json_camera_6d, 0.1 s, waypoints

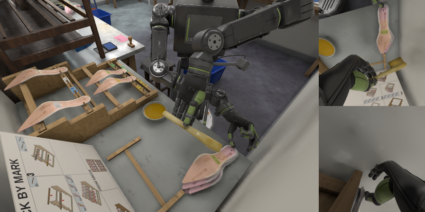R 315 155 603, -24 88 -42, 96 14 -26, 40, tips 15 19 124, 24 74 125, 7 74 125, -10 40 66, -22 39 60. L 76 47 433, -39 84 -37, -11 -44 -89, 4, tips 14 -39 125, 21 -56 124, 3 -60 125, -13 -59 121, -28 -65 110. Base. Camera 1387, -1 -67 -75
{"right": {"position": [0.315, 0.155, 0.603], "rotation": [0.166, 0.464, 0.870, 0.957, 0.137, -0.255], "gripper": 0.040, "thumb": [0.015, 0.019, 0.124], "index": [0.024, 0.074, 0.125], "middle": [0.007, 0.074, 0.125], "ring": [-0.010, 0.040, 0.066], "little": [-0.022, 0.039, 0.060]}, "left": {"position": [0.076, 0.047, 0.433], "rotation": [0.914, 0.310, -0.263, -0.106, -0.441, -0.891], "gripper": 0.004, "thumb": [0.014, -0.039, 0.125], "index": [0.021, -0.056, 0.124], "middle": [0.003, -0.060, 0.125], "ring": [-0.013, -0.059, 0.121], "little": [-0.028, -0.065, 0.110]}, "base": [0.000, 0.000, 0.000]}

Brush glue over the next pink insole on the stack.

{"right": {"position": [0.315, 0.156, 0.604], "rotation": [0.181, 0.455, 0.872, 0.955, 0.132, -0.267], "gripper": 0.041, "thumb": [0.020, 0.019, 0.125], "index": [0.024, 0.074, 0.125], "middle": [0.007, 0.074, 0.125], "ring": [-0.009, 0.040, 0.066], "little": [-0.021, 0.039, 0.060]}, "left": {"position": [0.083, 0.002, 0.382], "rotation": [0.966, 0.121, -0.231, -0.164, -0.404, -0.900], "gripper": 0.000, "thumb": [0.017, -0.054, 0.119], "index": [0.020, -0.047, 0.121], "middle": [0.003, -0.059, 0.125], "ring": [-0.013, -0.059, 0.121], "little": [-0.028, -0.065, 0.110]}, "base": [0.000, 0.000, 0.000]}
